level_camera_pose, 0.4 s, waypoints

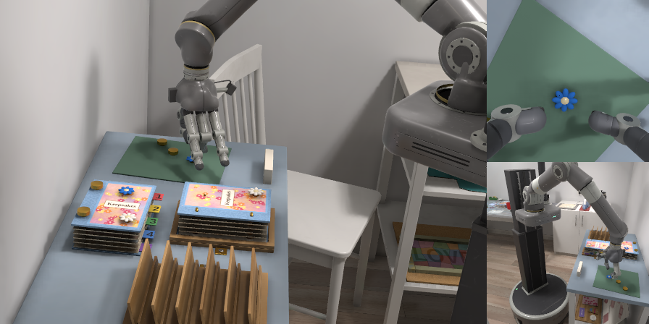R -58 820 1699, 2 100 -3, 39 -4 -92, 42, tips 0 -34 158, 30 125 157, 0 32 160, -30 122 159. Base. Camera 866, 3 45 89, 100 -7 0
R485705675502600497539496408042t500500500i500500500m500500500r500500500 B500500500

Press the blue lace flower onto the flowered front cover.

R485713675502600497537496407043t500501500i500499500r500503497
